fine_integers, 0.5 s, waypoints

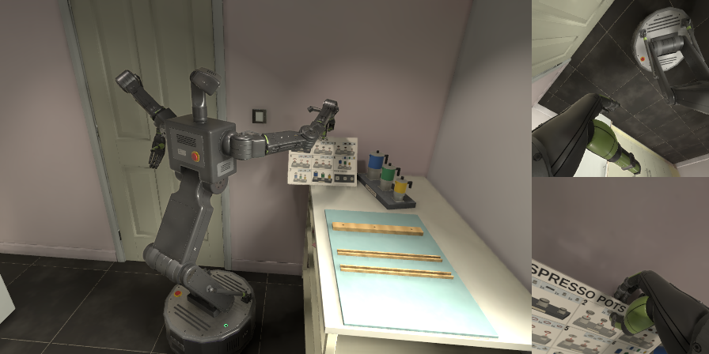R 687 -293 255, 0 1 -100, 91 41 1, 26, tips 15 27 124, 24 68 125, 6 68 125, -10 40 66, -21 39 59. L 24 379 161, -88 -37 -30, -21 -25 94, 96, tips 15 12 123, 21 -106 124, 4 -106 125, -13 -107 122, -28 -104 102. Base. Camera -913 -990 785, 75 51 -42, 57 -82 2
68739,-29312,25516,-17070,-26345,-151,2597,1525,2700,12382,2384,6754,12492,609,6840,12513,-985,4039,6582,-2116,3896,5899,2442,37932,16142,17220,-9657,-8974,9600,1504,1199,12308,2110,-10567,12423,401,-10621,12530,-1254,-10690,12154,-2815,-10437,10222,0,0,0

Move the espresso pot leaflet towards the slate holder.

68706,-29392,24230,-17066,-26329,-114,1695,1525,3223,12397,2384,5896,12524,610,6904,12527,-980,4059,6627,-2115,3945,5908,2447,37972,16133,17224,-9654,-8983,9600,1503,1199,12309,2110,-10565,12424,402,-10619,12530,-1255,-10692,12154,-2815,-10436,10223,13,-13,-1
